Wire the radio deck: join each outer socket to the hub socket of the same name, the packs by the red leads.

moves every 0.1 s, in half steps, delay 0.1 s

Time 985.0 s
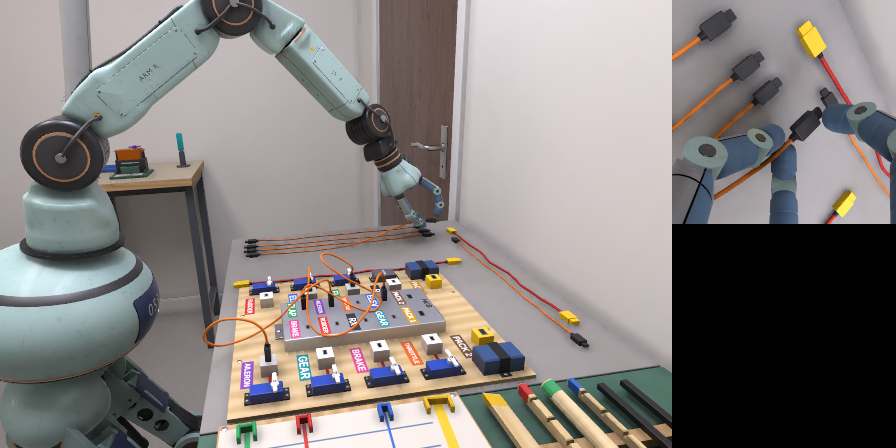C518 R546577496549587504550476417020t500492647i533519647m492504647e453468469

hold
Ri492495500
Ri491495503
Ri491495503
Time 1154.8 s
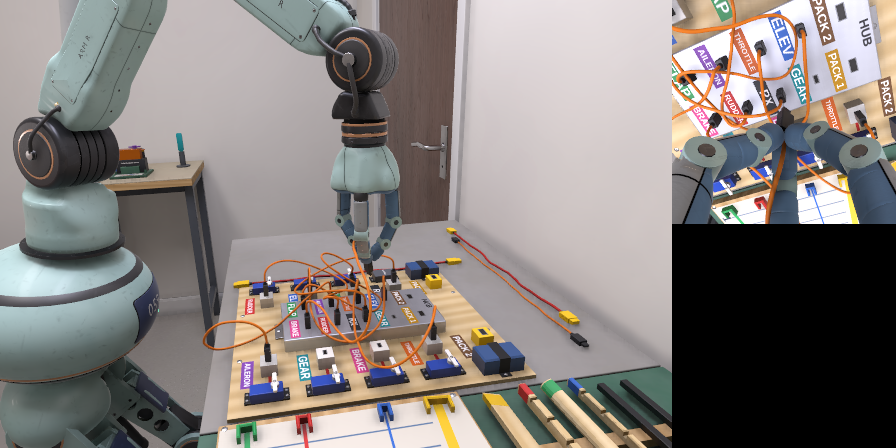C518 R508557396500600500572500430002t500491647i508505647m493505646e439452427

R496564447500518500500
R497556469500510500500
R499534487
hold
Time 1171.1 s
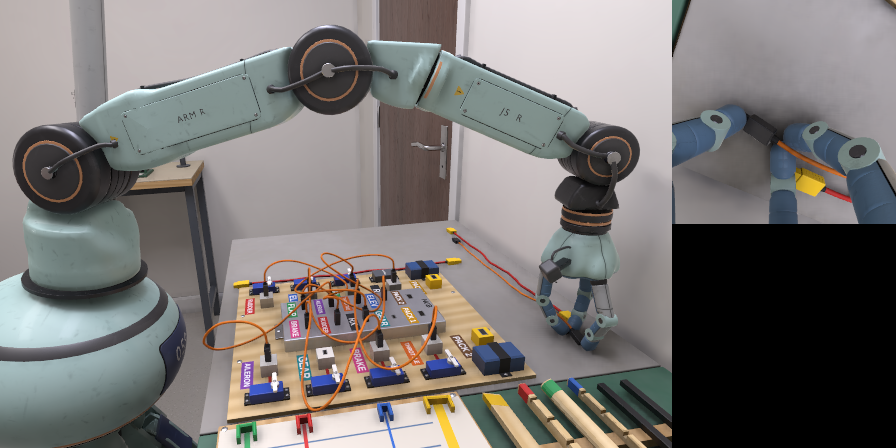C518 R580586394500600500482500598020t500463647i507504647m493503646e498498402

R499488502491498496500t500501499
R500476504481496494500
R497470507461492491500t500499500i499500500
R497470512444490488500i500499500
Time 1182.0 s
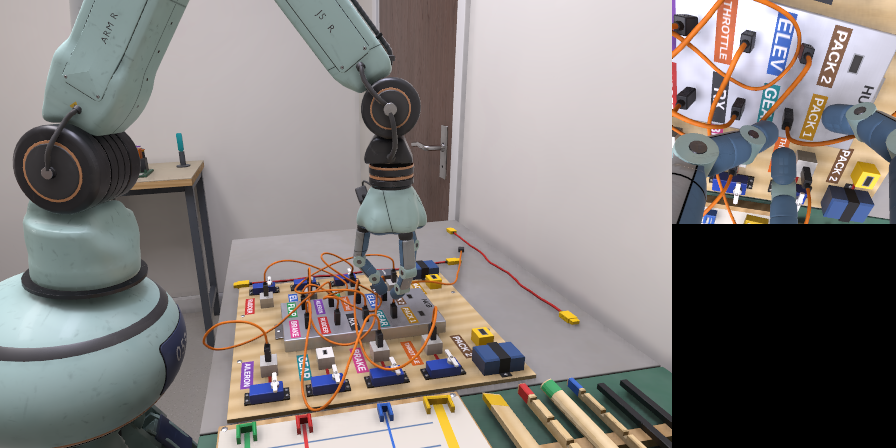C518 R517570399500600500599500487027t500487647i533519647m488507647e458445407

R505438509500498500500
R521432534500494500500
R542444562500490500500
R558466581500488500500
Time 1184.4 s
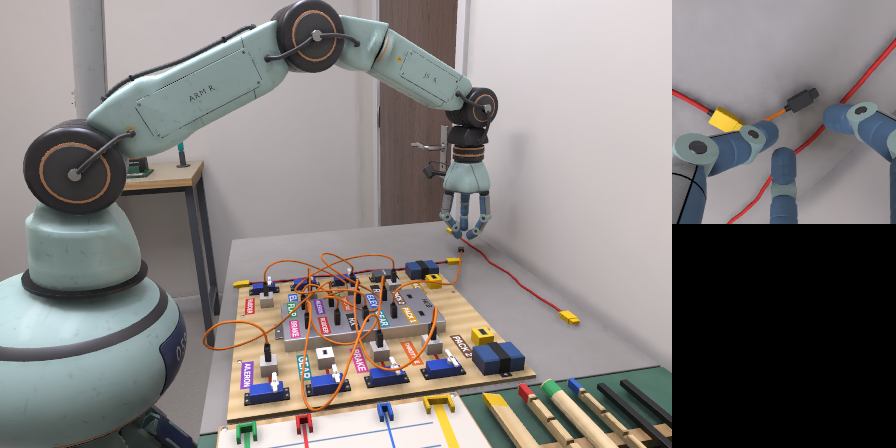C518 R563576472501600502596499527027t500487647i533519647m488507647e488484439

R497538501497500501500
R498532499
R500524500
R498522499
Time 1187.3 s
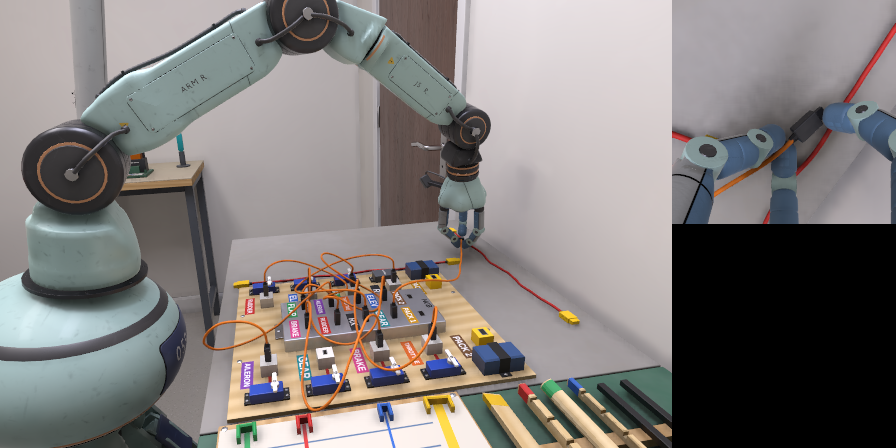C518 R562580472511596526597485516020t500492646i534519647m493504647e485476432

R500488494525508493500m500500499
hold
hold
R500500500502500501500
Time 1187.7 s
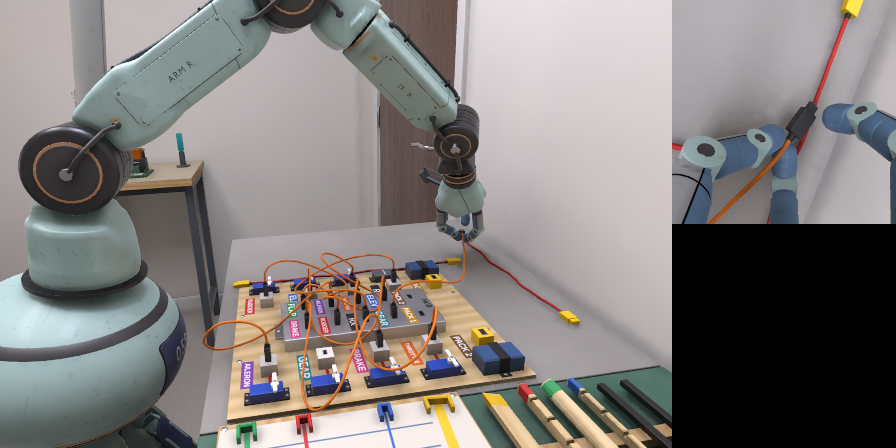C518 R562577471520588544597475505020t500492646i533519647m493504647e483470426

Rt500500501
hold
hold
R499502497510490497500
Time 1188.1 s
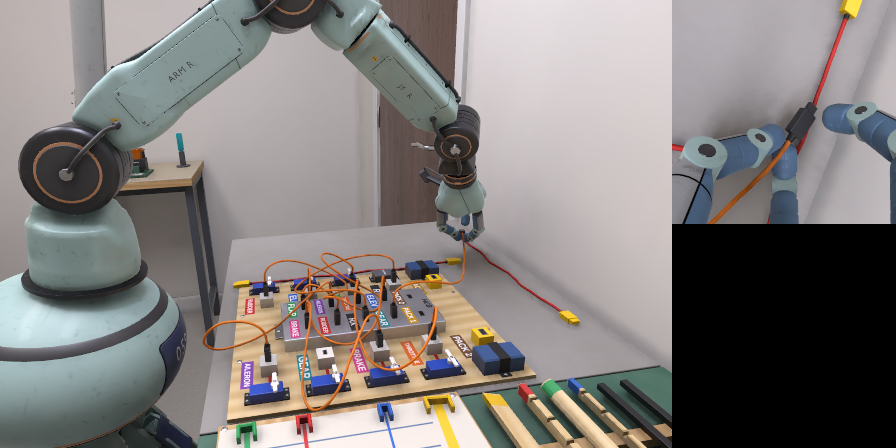C518 R562577471519587545597476505021t500492647i533519647m493505647e483470426

R500504496520480493500
R502504494525478493500
R501502496523480492500
R500500500513488494500
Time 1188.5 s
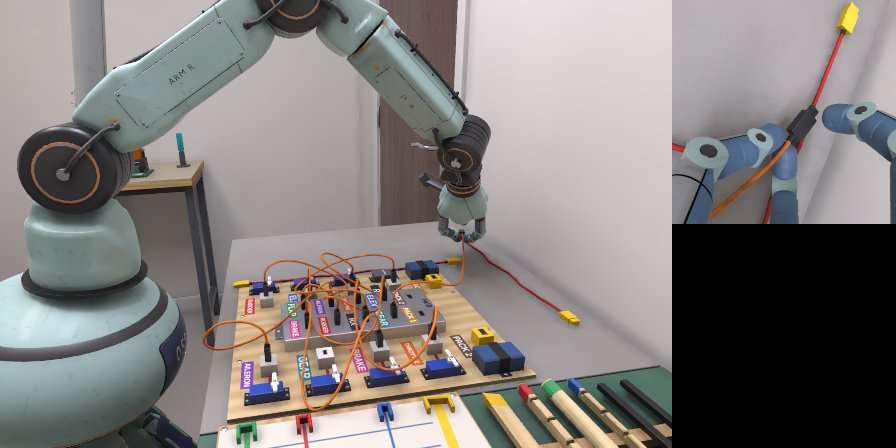C518 R562577470517581557595471513021t500492647i533519647m493505647e485473422

R500500500505496498500
hold
hold
Ri489494502
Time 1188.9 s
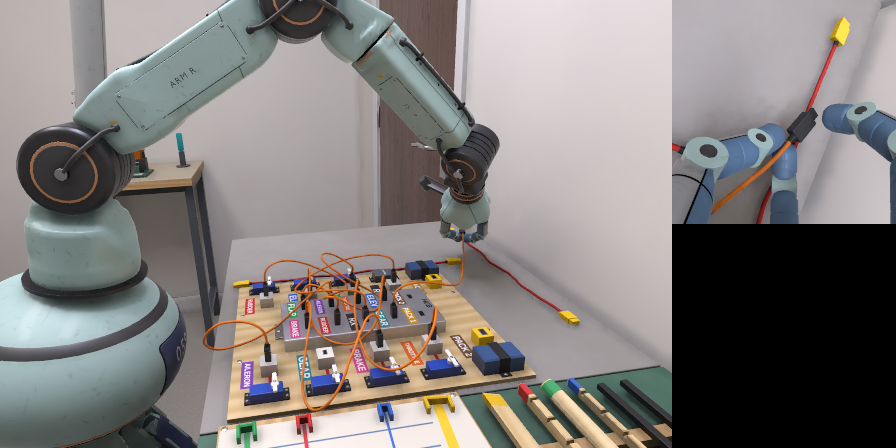C518 R562577471516576563593468516021t500492647i533519647m493505647e487474421

Ri491495503
Ri491495503
Ri489494501
Ri487493499
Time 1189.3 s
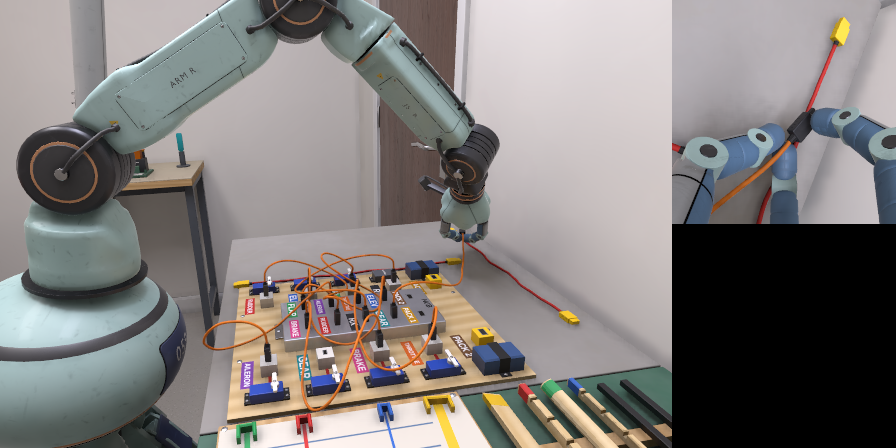C518 R562577471516576563593468516015t500492647i525514649m493505647e487474421

Ri486492498
Ri488493497
hold
Rt500501499i490494495
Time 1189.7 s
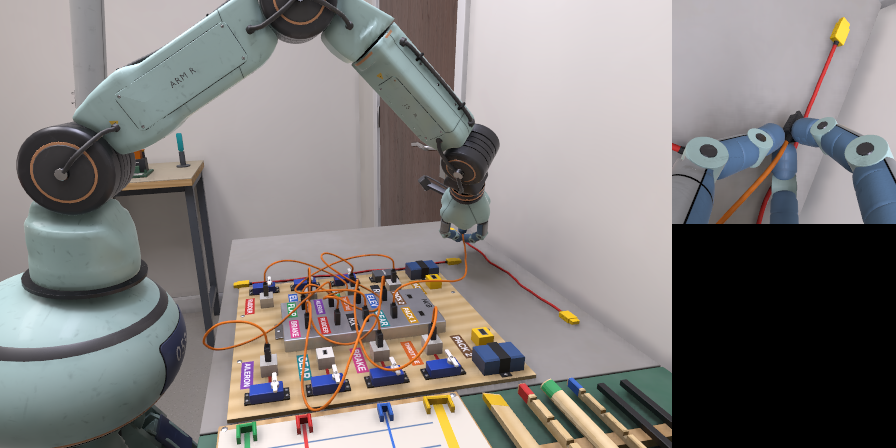C518 R562577471516576563593468516005t500492647i512507649m492505647e487474421

Ri488493493m502499499
Rt500502497i487492492m503499499
Rt500503497
Rt500504497m504499499
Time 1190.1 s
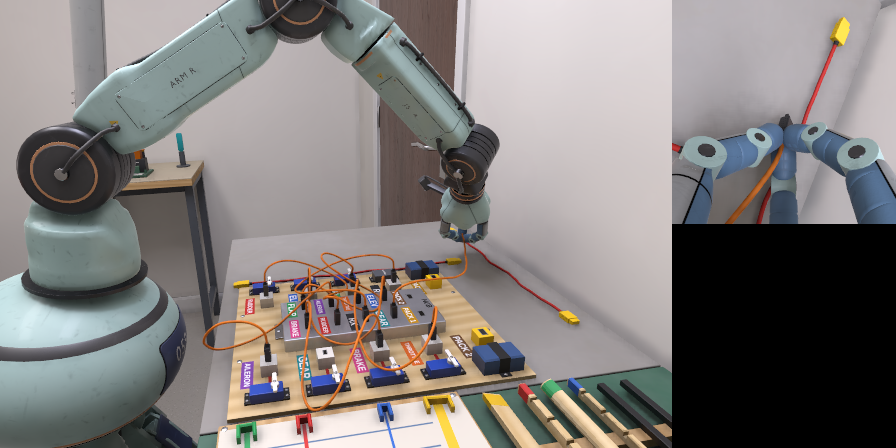C518 R562577471516576563593468516001t500491647i506503646m492504647e487474421

Rt500506498i491495494m504499499
hold
hold
R493470491499502502500
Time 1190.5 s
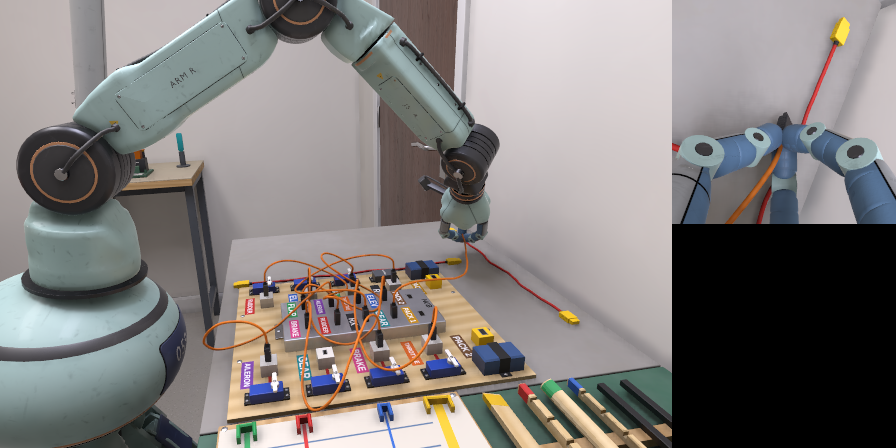C518 R562577471516576562593468516000t500491646i506503646m493504647e487474421

R486438481497504503500
R472420467493506506500
R460418454492508510500
R451432439488512513500
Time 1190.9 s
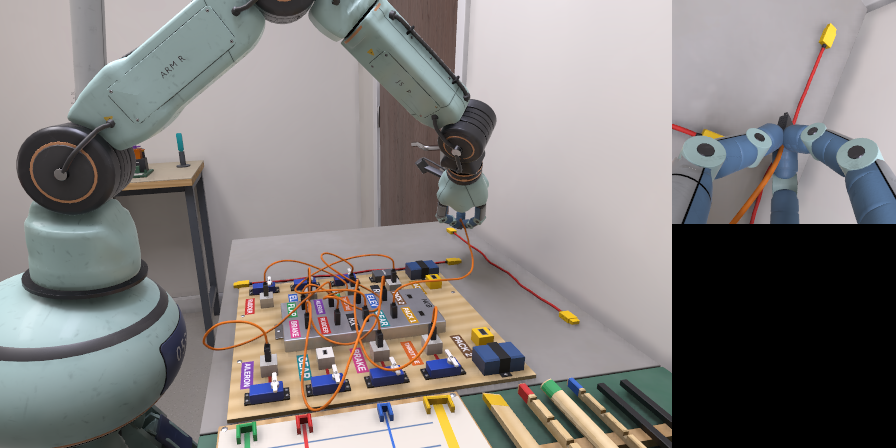C518 R559566467516578560594470514000t500491647i506504646m493505647e480465419

R440450429488514514500
R434474422485516516500
R432490417484516517500
R430498416483516517500
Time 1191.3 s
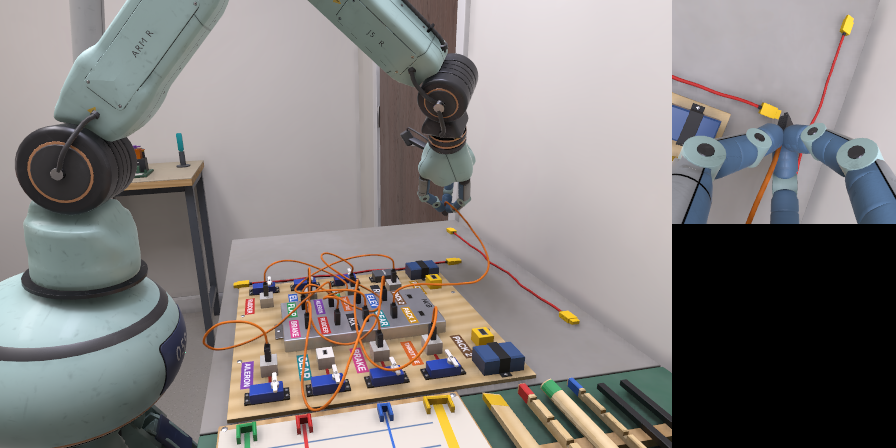C518 R547555451514585551598480506000t500491647i506504646m493505647e468452414

R430500416483518515500
R428500415483518515500
R430500418483518515500
R430498416481518514500
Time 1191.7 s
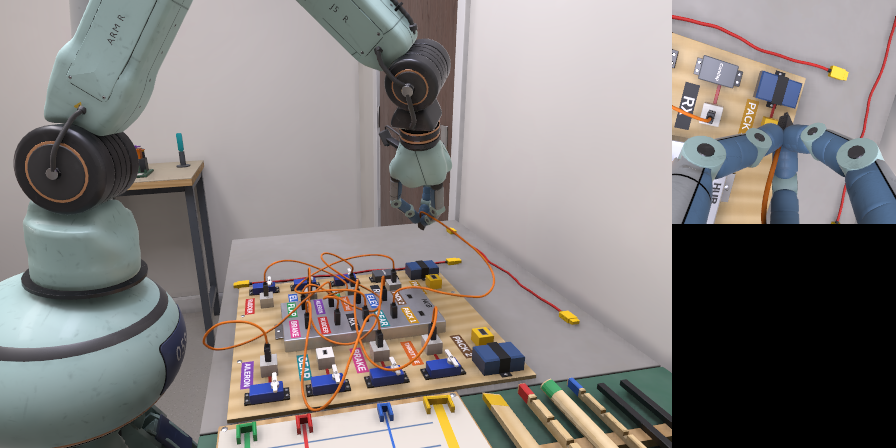C518 R532555433511591539599491495000t500491647i506504646m493505647e457444410

R430498416482518512500
R430500416482518512500
R430500416480520511500
R432500417481520510500
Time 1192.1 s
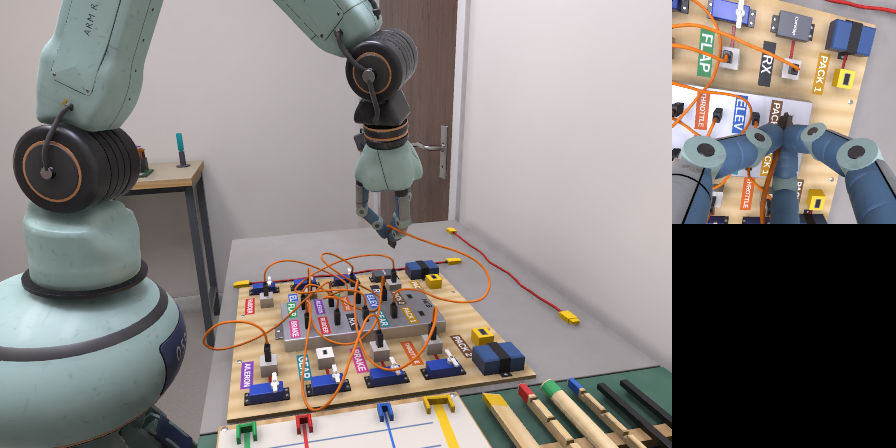C518 R516555414507596526598498482000t500491647i506504646m493505647e447439407

R432502417481520510500
R431508419481520510500
R431518419481518510500
R436540424482518508500
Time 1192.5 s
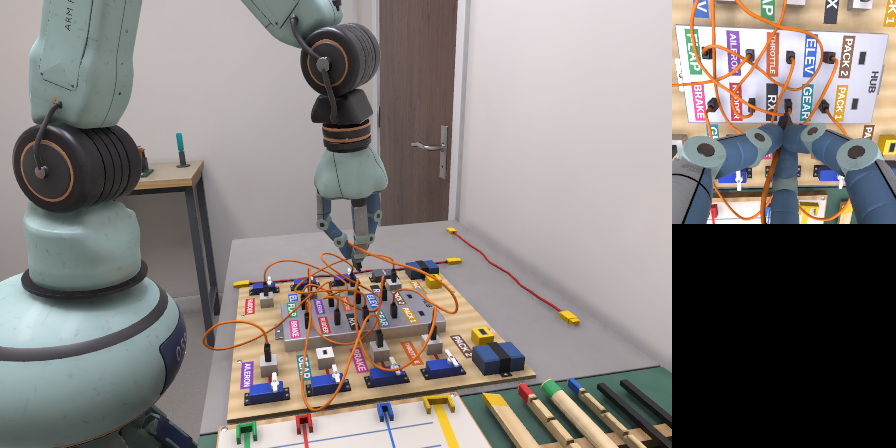C518 R502556396504599513594500467000t500491647i506504646m493505647e438436406

R446560435484516507500
R463566453490510504500
R477558471492506503500
R486536486
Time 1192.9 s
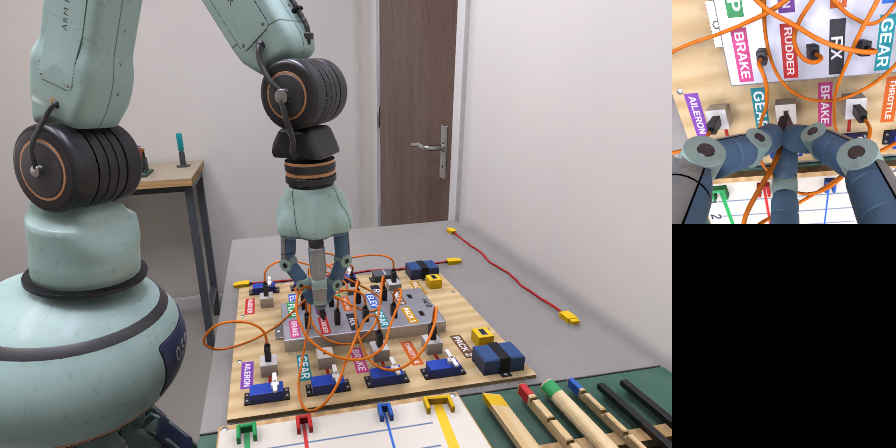C518 R491566382501600502590500457000t500491647i506504646m493505647e441437403

hold
R500502500
hold
R500500500500504500500
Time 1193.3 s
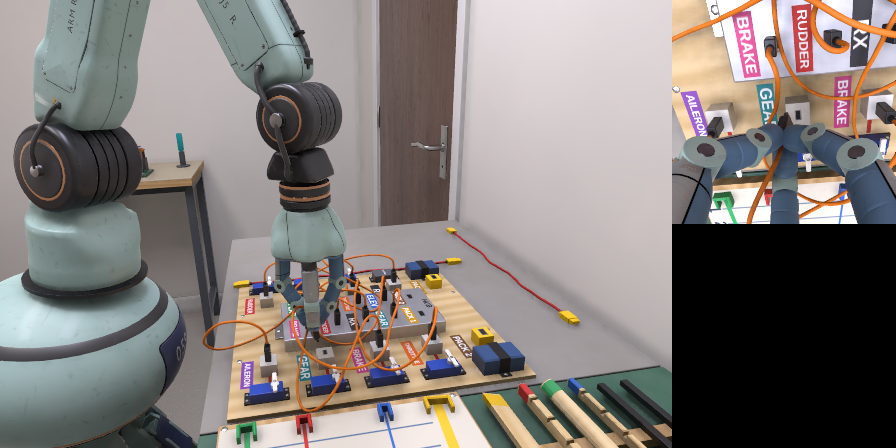C518 R489571380500600500590500456000t500491647i506504646m493505647e444438402

R499500502500520500500
R500500506500538500500
R501500507500544500500
R500500504500540500500
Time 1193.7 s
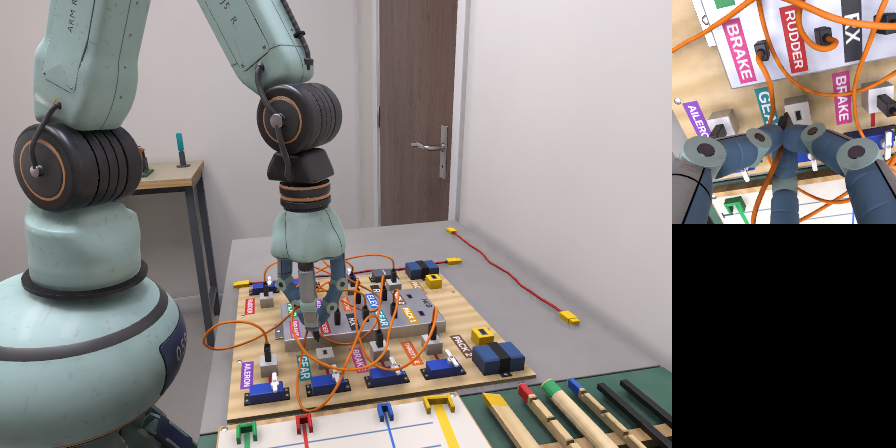C518 R489571380500600500582500443000t500491647i506504646m493505647e444438402

R501500503500524500500
R499500502500510500500
hold
hold
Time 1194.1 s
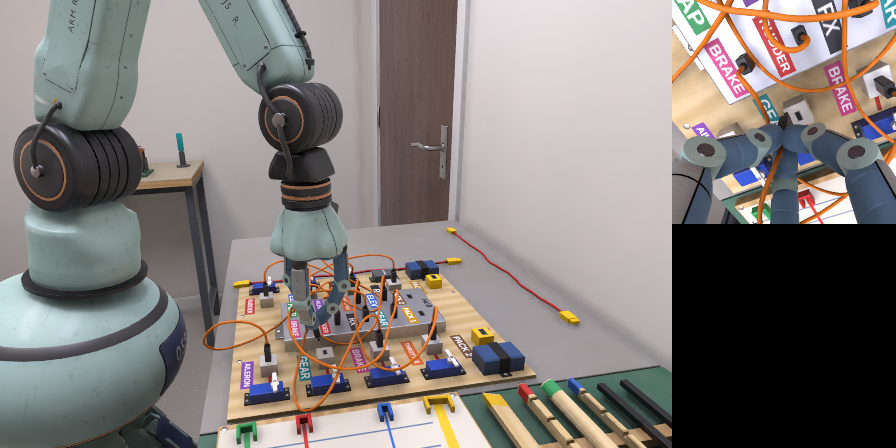C518 R489571381500600500569500428000t500491647i506504646m493505647e444438402

R509506493
R518512488
R513512490
R504508495
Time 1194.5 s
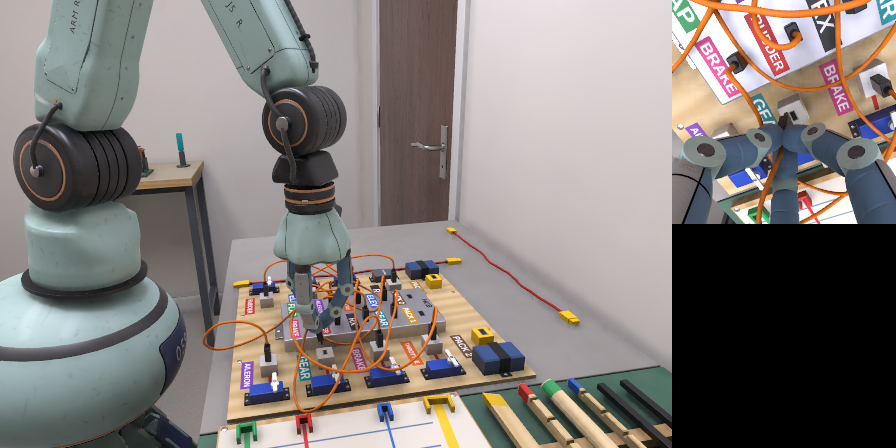C518 R491572380500600500569500428000t500491647i506504646m493505647e446439401

R499506497
R497508497
R498508495
R500506496
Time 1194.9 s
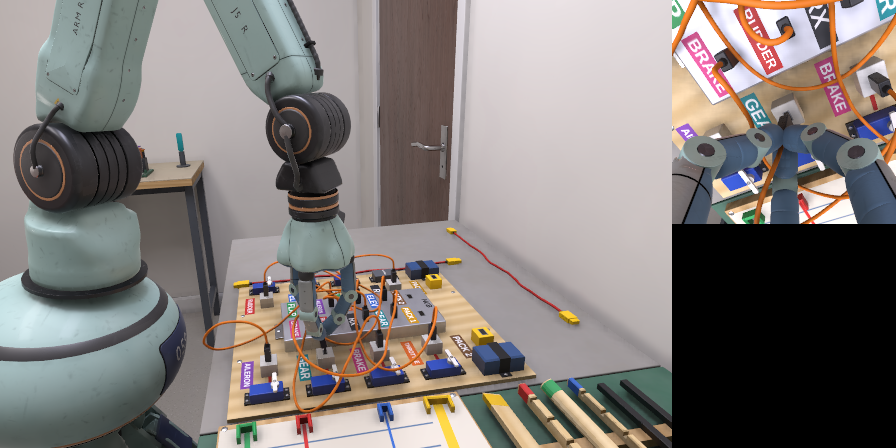C518 R491574379500600500569500428000t500491647i506504646m493505647e448440400

R501504498t500501500i501501500m499499499
Ri502501501
Rt500502500i503501501m499498499
Rt500503500m500498499
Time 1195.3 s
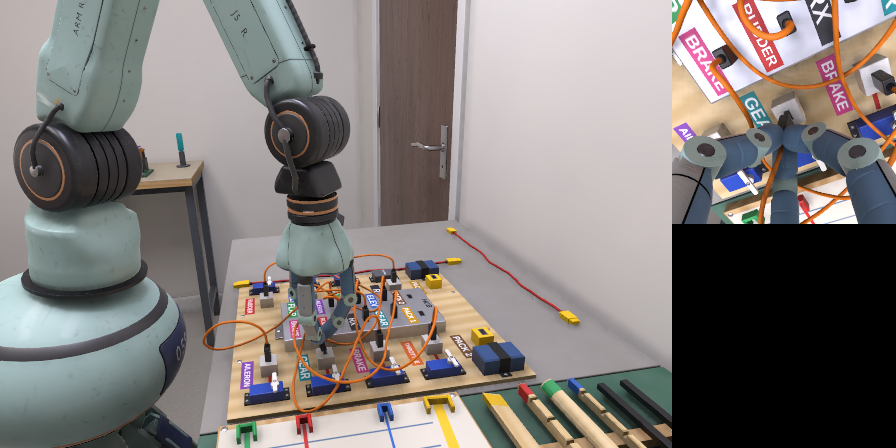C518 R491575378500600500569500428001t500491647i507504646m492505647e448440400

Rt500504500i502501501m501499500
R506502502500502500500t500504499i499500500
R509502504500504500500
R509504504t500502497i498499499
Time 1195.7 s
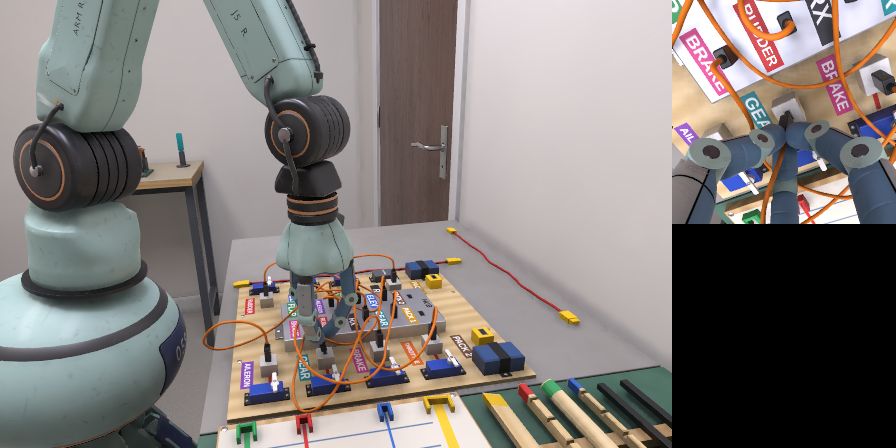C518 R491574379500600500569500427002t500493647i509505647m492506647e448440400

R507506503498506499500t500501497
R506506502498522499500t500500497
R503506503501530498500t500500498m502496499
R500508504501506498500t500500499m503495499
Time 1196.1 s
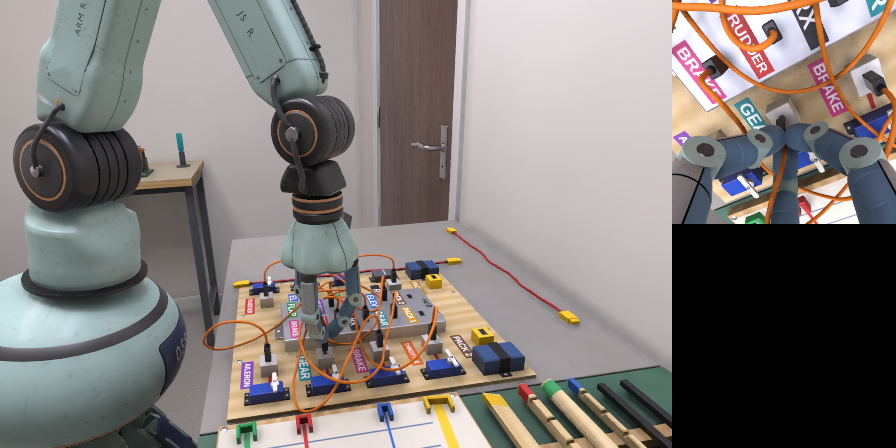C518 R493575379500600499563500422002t500492645i508505647m492506647e449440400

R497508503500474500500t500500501m503493498
R497510501502456501500t500501503m503493499
R500512500502458501500m503492499
R502516501500488500500t500501503
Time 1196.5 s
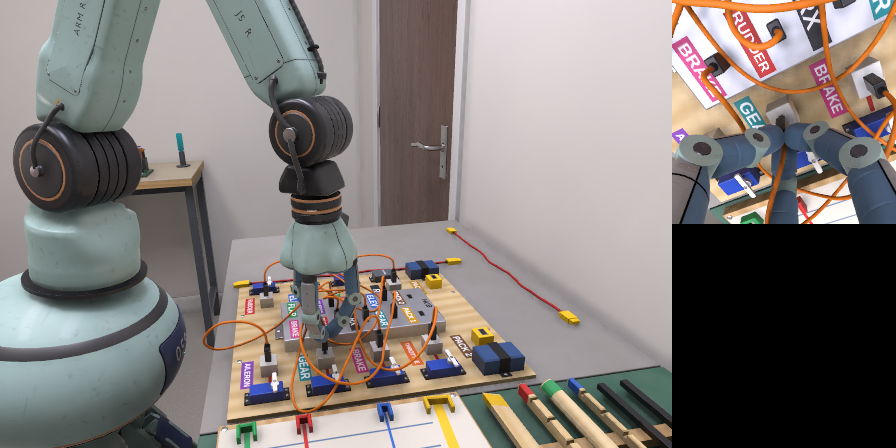C518 R492575379501600500571499430001t500492646i508505647m493504647e449440400

R501518503500518500500m504492497
R499524502500522500500m504491496
R502524501500514500500m503491494
R502528501t500499500m501492495
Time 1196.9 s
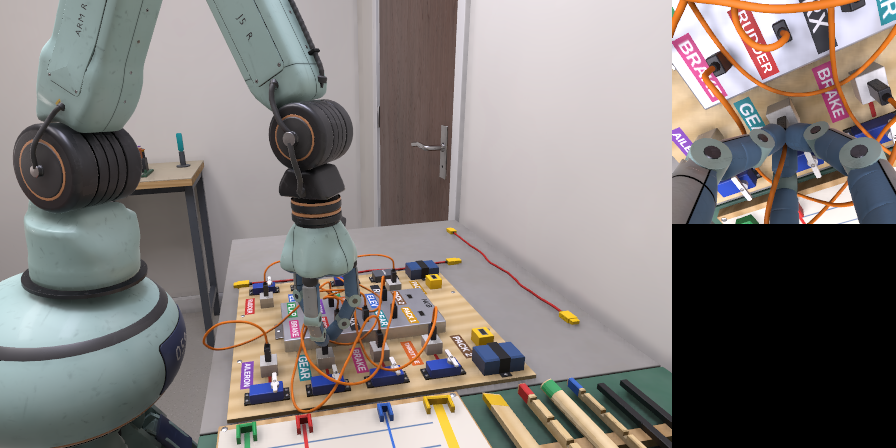C518 R492576379501600500570499428001t500493648i508505647m493505648e450441400

R503528499
hold
R504518500
R504508500
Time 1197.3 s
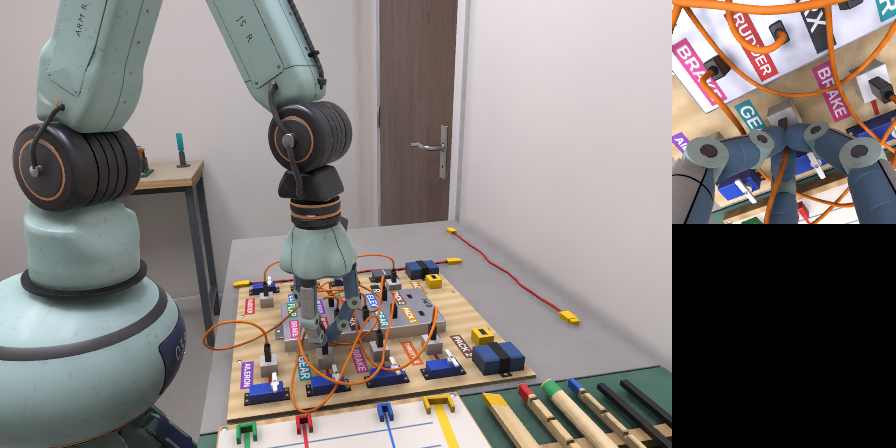C518 R492576379501600500568499427000t500494646i508505647m492504646e450441399

R504496500500502500500t500498501i499499500m503502501
R503486499t500497501m503503501
R500480500t500499500
R500478500t500501500
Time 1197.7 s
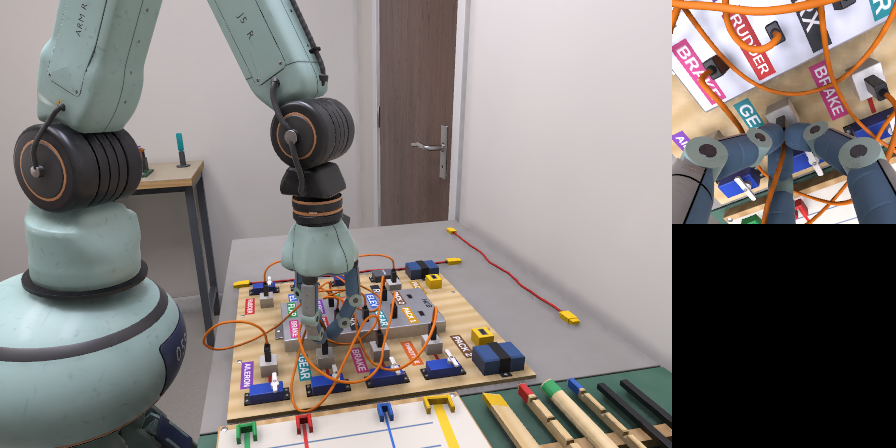C518 R493575379500600500567500426002t500491647i508504647m491503647e449440400

R502480501
R502488501
Rt500501499
R500498500
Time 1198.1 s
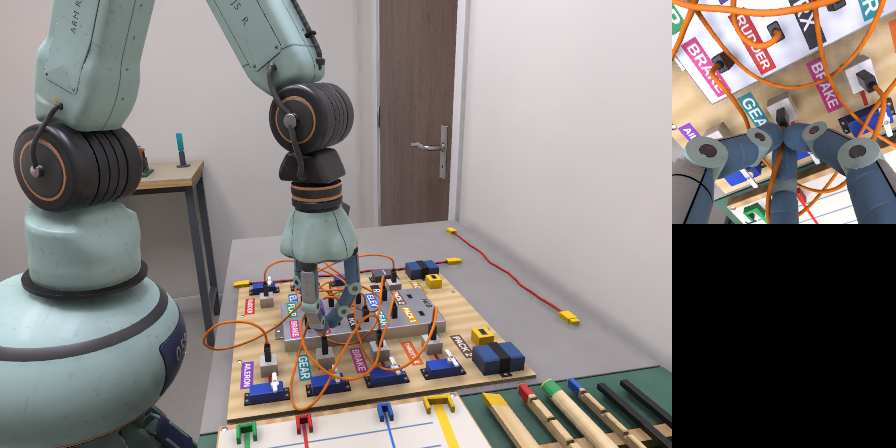C518 R493571379500600500567500426002t500491648i507504647m492505647e446439401

hold
Rt500491499i509505499m490505499
Rt500487498
Rt500479503i513507502m487507502
Rt500474503i516509503m484509503
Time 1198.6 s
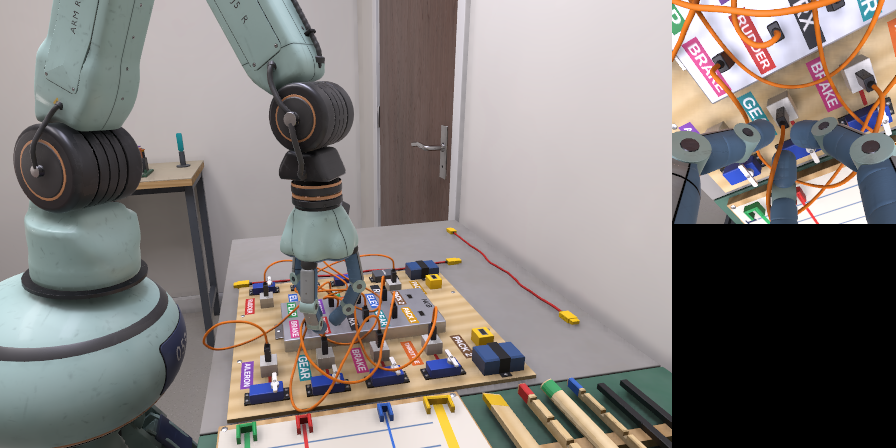C518 R493571379500600500567500426018t500481646i514508646m485509646e446439401

Rt500472502i517510503m483510503
Rt500475499i516510501m484509501
Rt500477497i516510500m484509500
Rt500485498i516509499m484509499
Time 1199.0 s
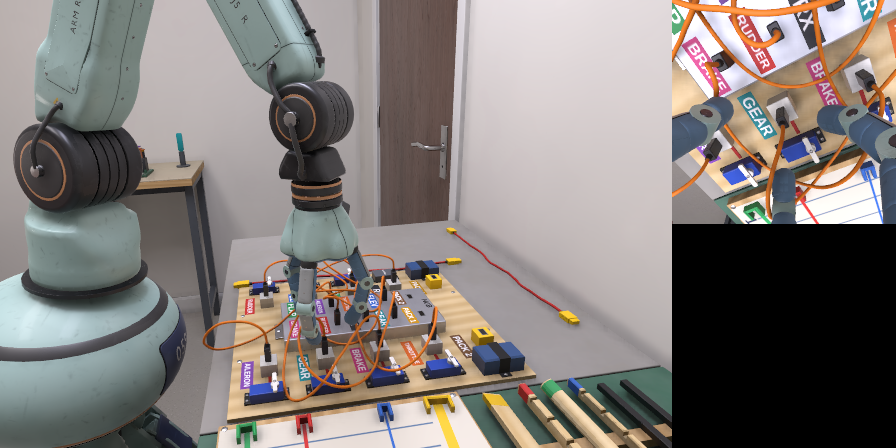C518 R493571379500600500567500426067t500450648i532518649m467519649e446439401

Ri516509499m485509498
Ri515508498m486508498
Rm491505498
hold
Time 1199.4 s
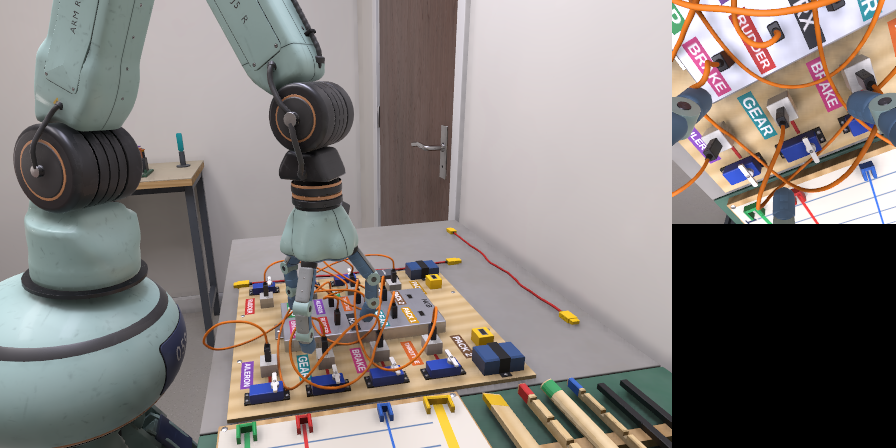C518 R493571379500600500567500426102t500439647i550529648m450529648e446439401

hold
R500474500
R501444498
R500418500
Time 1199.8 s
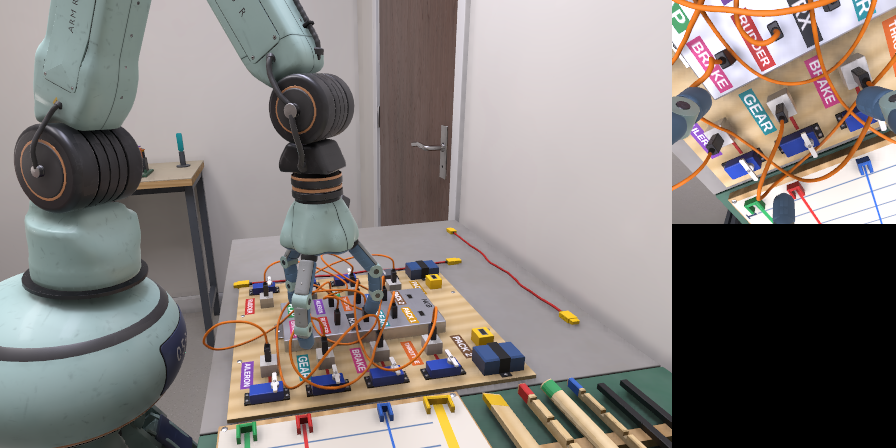C518 R493567379500600500567500426107t500439647i553530647m447531647e444438402

R500402500
R500394500
R500398500
R500420500
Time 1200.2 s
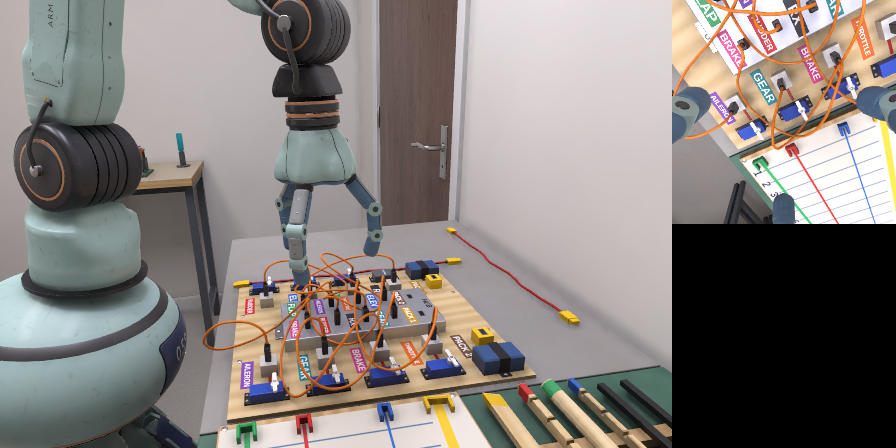C518 R492545379501600500567499426107t500438647i553531647m447531647e429433407

R503444499
R503470499
hold
hold
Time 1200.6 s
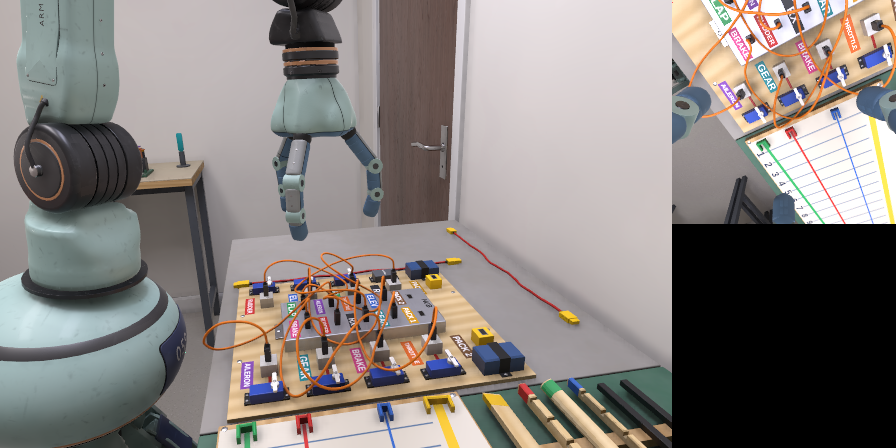C518 R493535379500600500567499426107t500438647i553531647m447531647e423432410

hold
hold
R521508528500504500500t500509500i495498500m505498500
R544514557500510500500t500515500i490495500m510495500
R560518576500514500500i490495500m510494500
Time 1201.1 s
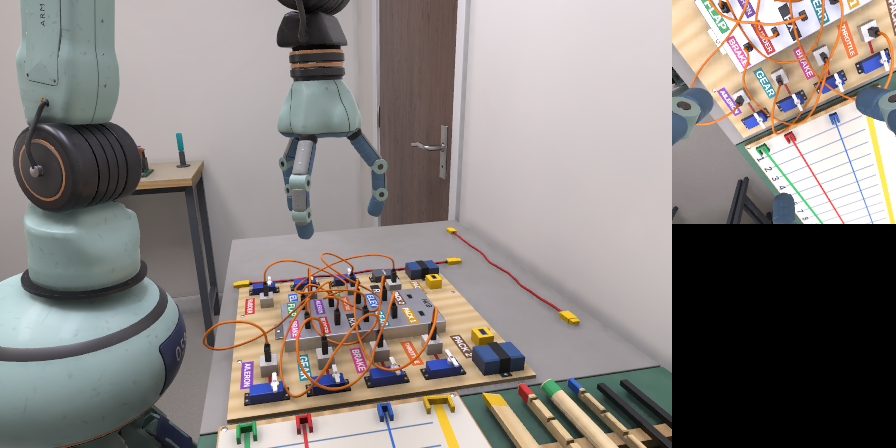C518 R496536383500600500566500424101t500443647i551530647m449530647e423432410

R568520583502514501500t500507500i490494500m510494500
R568522588503516499500i490494500m510494500
R568522588501516498500t500501500i490494500m510494500
R568522588501516498500t500510500i490494500m510494500
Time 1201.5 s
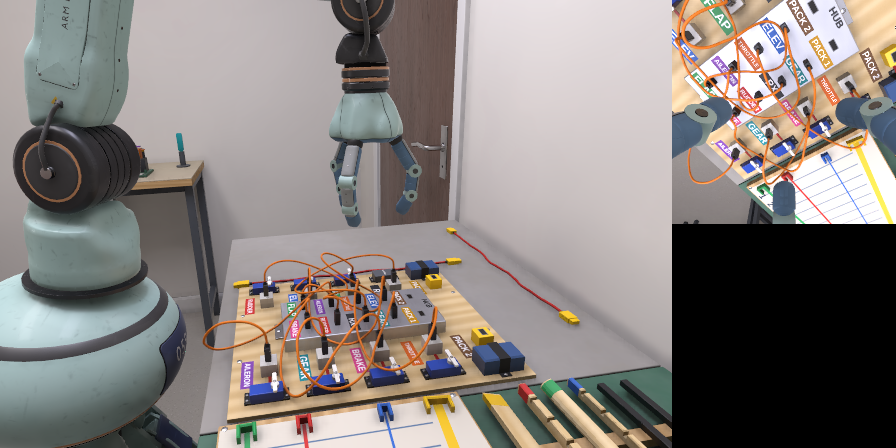C518 R510540401500600499556500417076t500453647i539523647m461523647e434434409

R572526589503516499500t500512500i489494500m511494500
R571530587503516499500t500512500i489493500m511494500
R567532585503516499500t500513500i494496500m505497500
R565538584501516498500t500506500i495497500m505497500
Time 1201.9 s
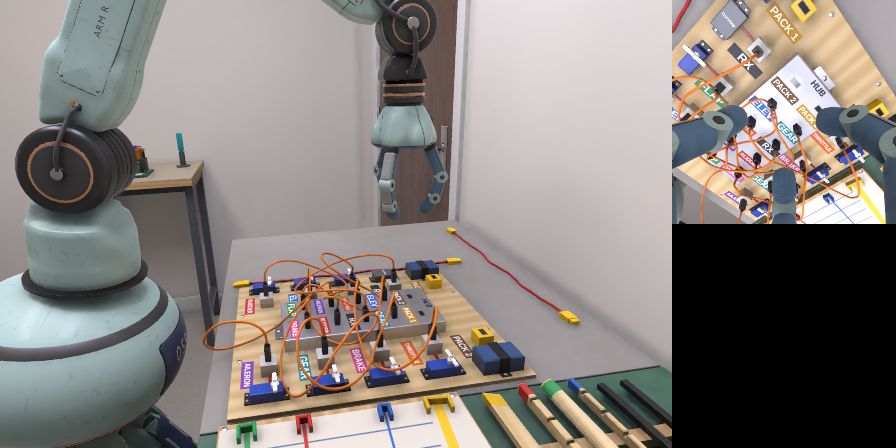C518 R525546420500600499546500411049t500465647i527516647m473516647e448440413

R566544583501516498500t500506500i497498500
R564548582503514499500t500504498i494496498m506496498
R565548580503514499500t500511496i486492494m514492494
R565550580501516498500t500501500i499500500m501500500
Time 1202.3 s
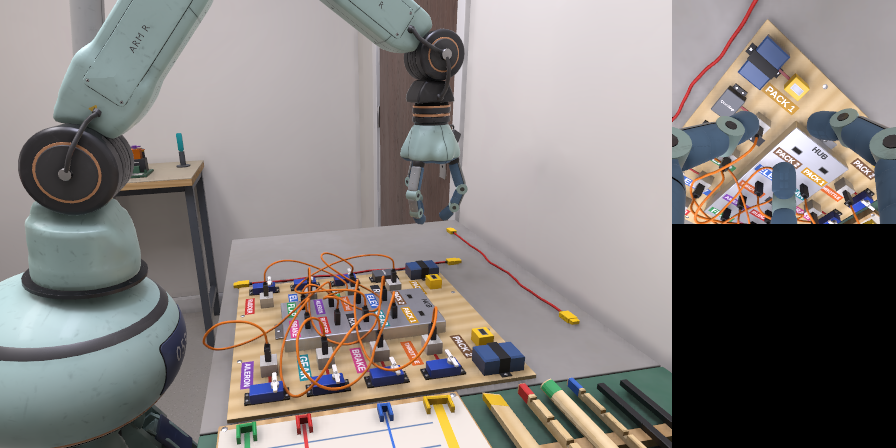C518 R538555439499600500536500407036t500473646i522512646m478513646e463449420

R563552579501516498500i503502501
R563558579501514498500i507504503m493504503
R560560571501512498500
R545560555501510498500
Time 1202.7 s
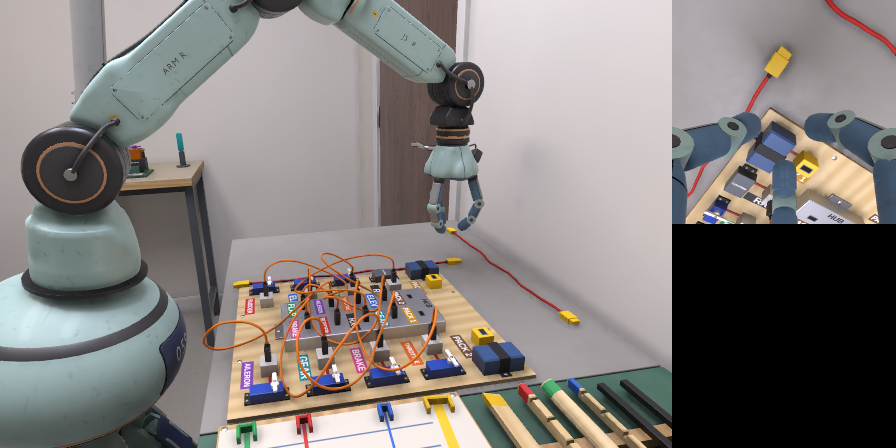C518 R552567456500600499525499403035t500474647i522513646m478513646e477464429

R531556536501508498500
R515534517
hold
hold
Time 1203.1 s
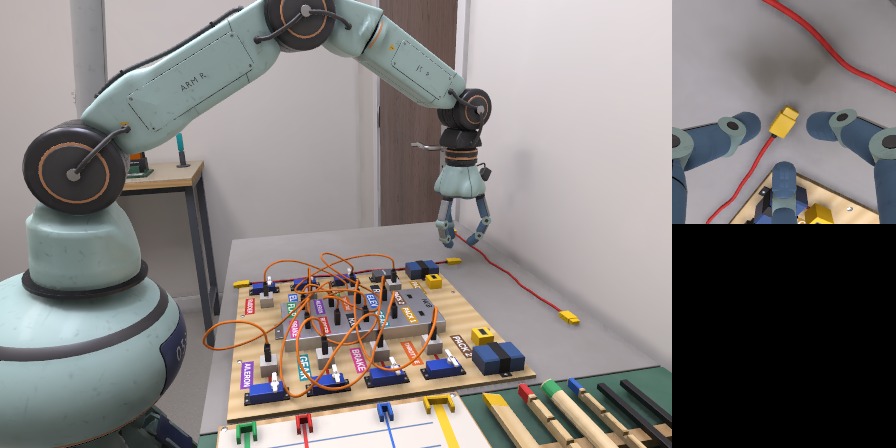C518 R557576463500600499521499402037t500473647i523513647m477513647e484476435

hold
R497516492
R491532485502502501500
R490536487
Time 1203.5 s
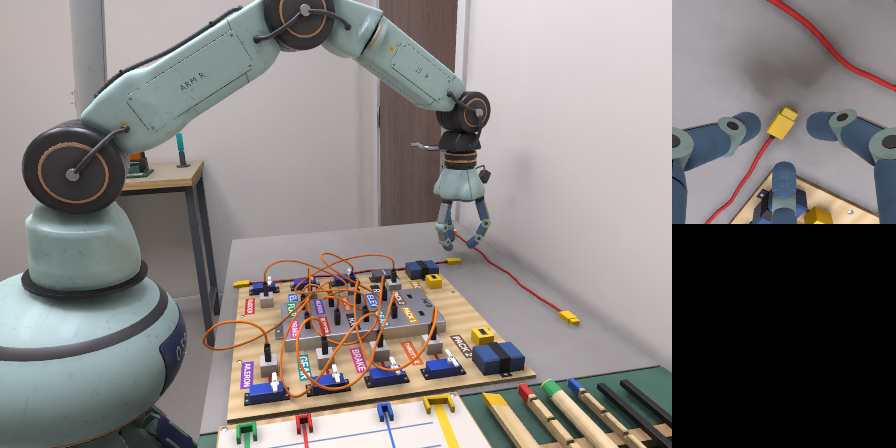C518 R557578462500600500521500402037t500473647i523513647m477513647e485476435

R494530493500502500500
R498526499
R500522500
R500512500
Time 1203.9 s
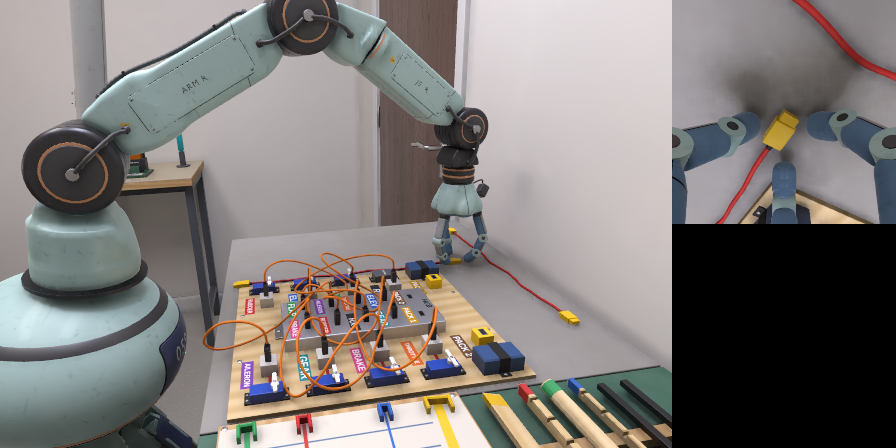C518 R556585461500600500519500402037t500473647i523513647m477513647e486478434

hold
hold
R500500500
Rt500505500i496498500m504497500
hold
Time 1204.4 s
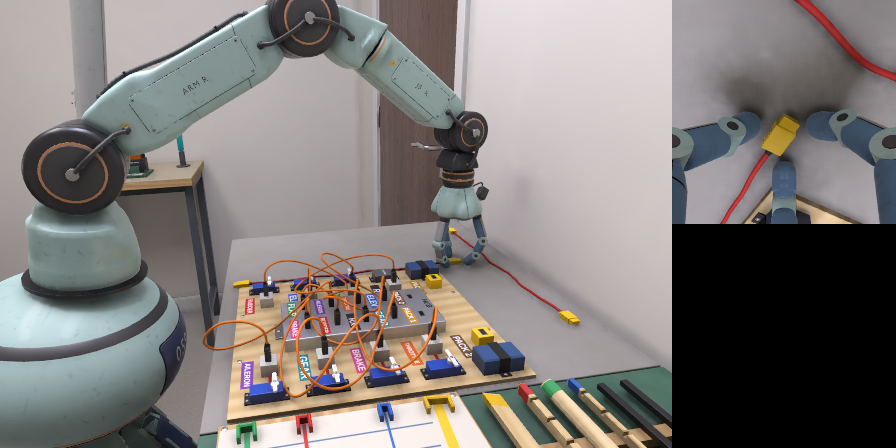C518 R556586461500600500519500402037t500473647i523513647m477513647e486479434

Rt500505500i495497500m504497500
Rt500505500i495497500m505498500
Rt500505500i495497500m505498500
Rt500505500i495497500m505498500
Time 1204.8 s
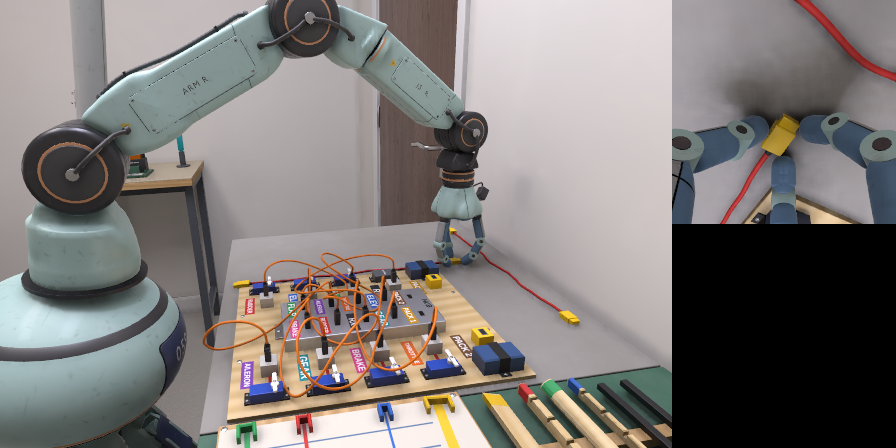C518 R556586461500600500519500402024t500480647i517510647m482510647e486479434

Rt500501500i495497500m505497500
Rt500503499i496498498m504497498
Rt500507496i492495495m509494495
Rt500512494i488492492m513492492
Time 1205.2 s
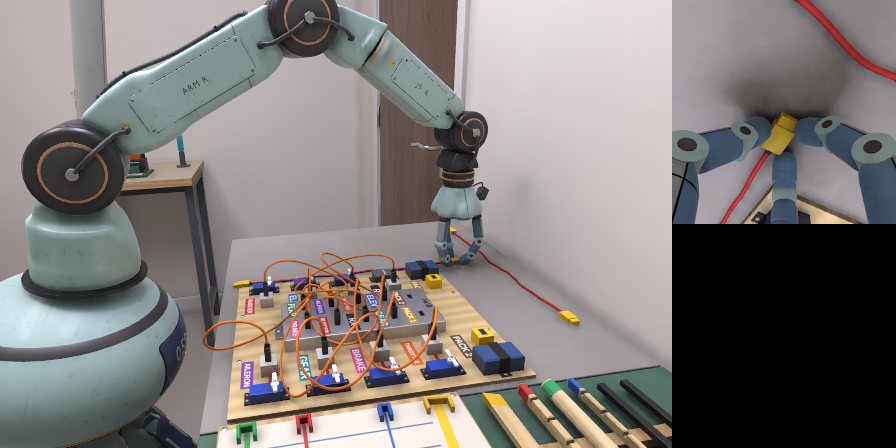C518 R556586460500600500519500402019t500481647i514509647m485509647e486479434

Rt500510495i491494494m510493494
Rt500508497i495495497m505494497
Rt500508496i497493497m499495499
hold
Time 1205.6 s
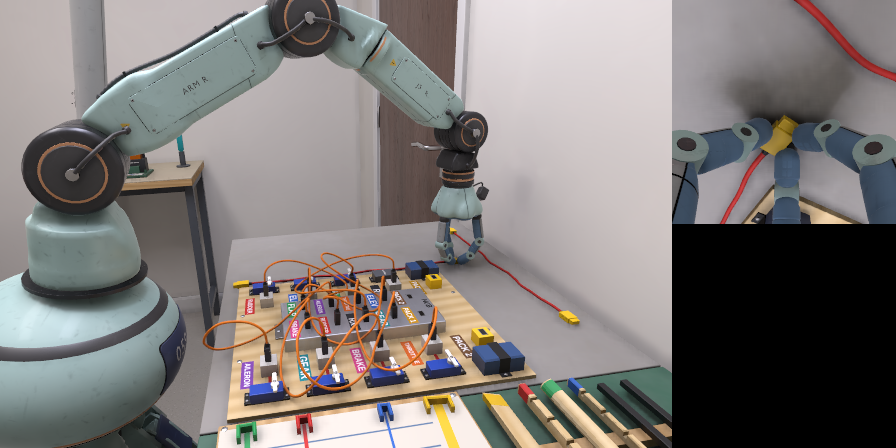C518 R556586461500600500519500402014t500482646i511509645m490508644e486479434

Rt500509496
hold
R499496502i498492497
R500490506500498500500
R499490513500496500500
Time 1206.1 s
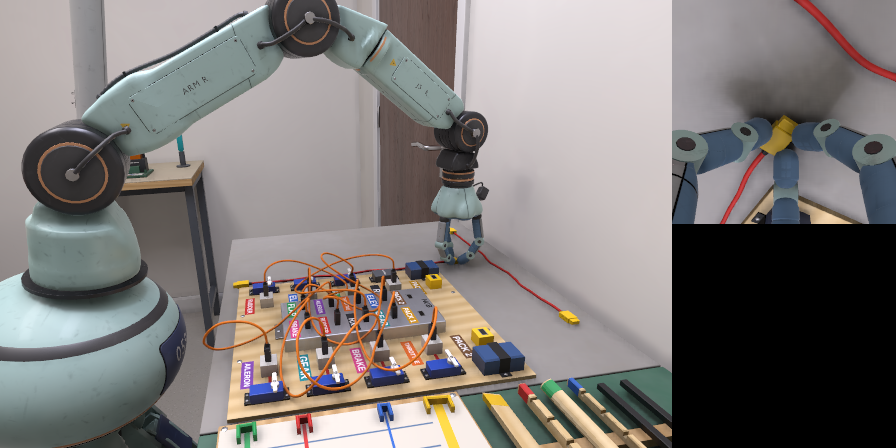C518 R556585461500600500519500402014t500482646i511508645m489508644e486479434

R499494519500496500500t500510496m499495500
hold
R499500504t500511495i498492498m498495500
hold
